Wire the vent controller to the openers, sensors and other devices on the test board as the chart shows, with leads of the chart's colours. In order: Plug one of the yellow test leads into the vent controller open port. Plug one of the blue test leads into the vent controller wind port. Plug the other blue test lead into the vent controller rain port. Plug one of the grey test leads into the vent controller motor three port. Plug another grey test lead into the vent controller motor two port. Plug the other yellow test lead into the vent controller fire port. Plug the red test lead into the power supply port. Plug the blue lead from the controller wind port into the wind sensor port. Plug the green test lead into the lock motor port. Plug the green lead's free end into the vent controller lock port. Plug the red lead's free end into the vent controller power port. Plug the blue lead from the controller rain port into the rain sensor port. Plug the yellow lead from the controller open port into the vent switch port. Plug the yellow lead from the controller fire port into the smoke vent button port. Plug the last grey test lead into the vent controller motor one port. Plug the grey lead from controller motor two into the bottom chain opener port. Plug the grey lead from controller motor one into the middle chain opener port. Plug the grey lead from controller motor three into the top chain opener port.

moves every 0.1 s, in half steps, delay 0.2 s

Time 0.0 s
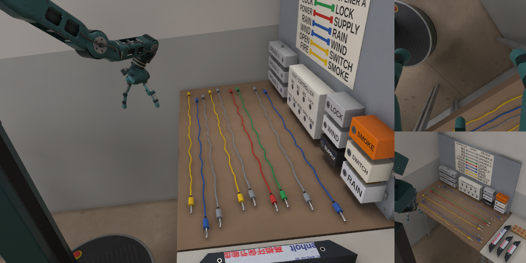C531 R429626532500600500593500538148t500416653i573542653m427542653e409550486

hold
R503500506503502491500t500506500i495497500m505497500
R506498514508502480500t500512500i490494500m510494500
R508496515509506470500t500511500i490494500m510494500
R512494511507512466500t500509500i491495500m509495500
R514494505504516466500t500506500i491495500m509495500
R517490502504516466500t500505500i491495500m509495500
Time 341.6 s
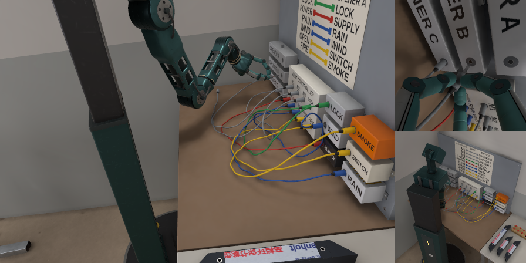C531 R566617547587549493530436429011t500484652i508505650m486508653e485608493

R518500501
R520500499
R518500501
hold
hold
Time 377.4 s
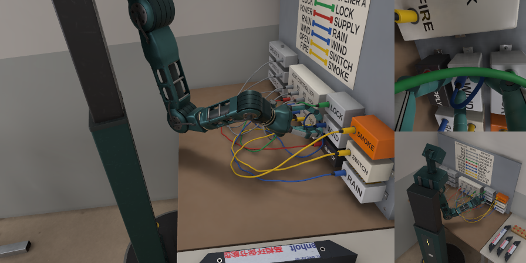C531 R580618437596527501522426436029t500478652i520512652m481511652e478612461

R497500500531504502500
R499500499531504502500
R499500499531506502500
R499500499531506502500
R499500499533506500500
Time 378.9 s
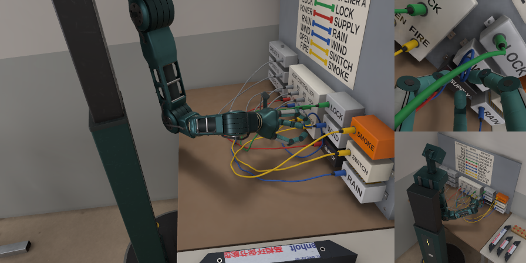C531 R569618437596528507516471406027t500478652i518511652m481511652e473613462

R487500499
hold
hold
R494500483
R488500466
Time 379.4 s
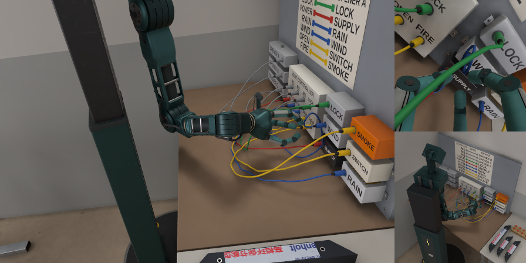C531 R565618437596528507516470406027t500478652i518511652m481511652e470613464

R481498455
R479494453
R474488457
R470478464
R468464476
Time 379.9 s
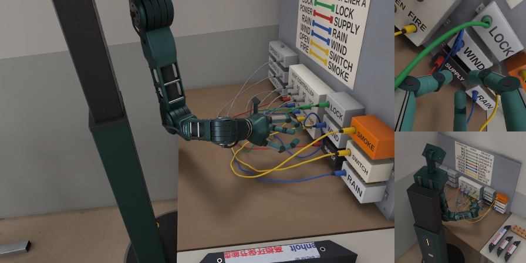C531 R561617427596528507516471406027t500478652i518511652m481511652e472613460

R474462487500502500500
R487476496
hold
hold
hold
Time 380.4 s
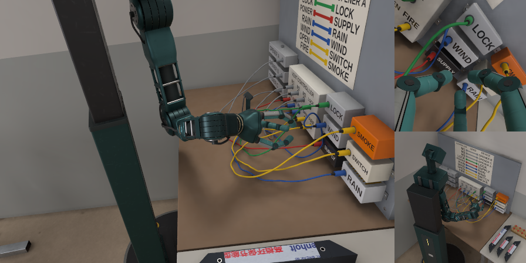C531 R555611423596528507515471406027t500478652i518511652m481511652e473612457

R491482481497508494500
R480462462493516490500
R479452453494522486500
R484450452497522483500
R490452455501522482500
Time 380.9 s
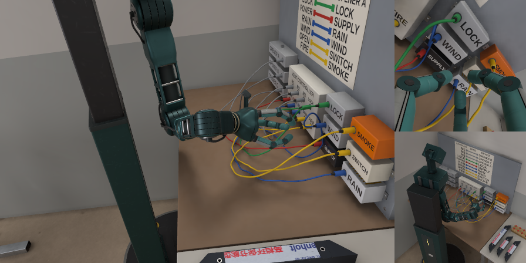C531 R553605418597523499507467406027t500478652i518511652m481511652e472612456

R494452456504522481500t500497500i503502500m498501500
R496452455504520481500t500491500i508505500m493504500
R496450455502518483500t500486500i513507500m488507500
R496452455500514486500t500487500i512507500m488507500
R496460458497512489500
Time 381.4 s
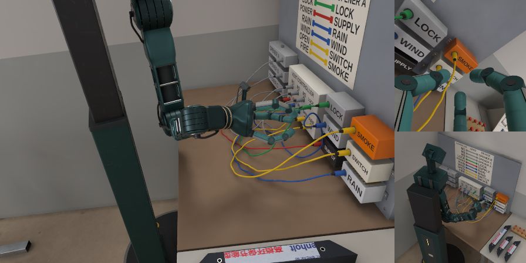C531 R551592405598508481484469406038t500472652i523513652m477513652e471612455

R498476473
hold
hold
hold
hold
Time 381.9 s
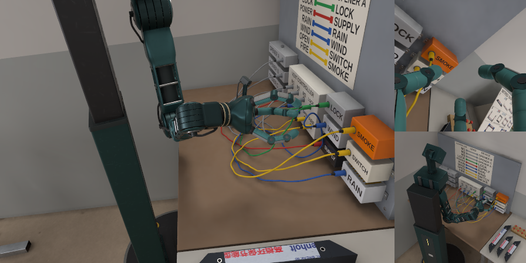C531 R550585398597502474476470408060t500462652i533519652m467519652e472612451

hold
hold
hold
hold
hold
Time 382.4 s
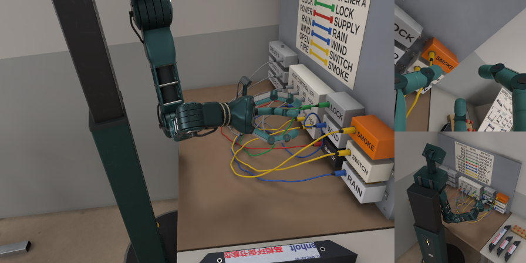C531 R550585398597502474476470408060t500462652i533519652m467519652e472612451

hold
hold
hold
hold
hold
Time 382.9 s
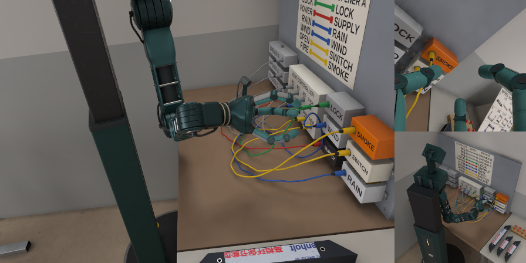C531 R550585398597502474476470408060t500462652i533519652m467519652e472612451

done
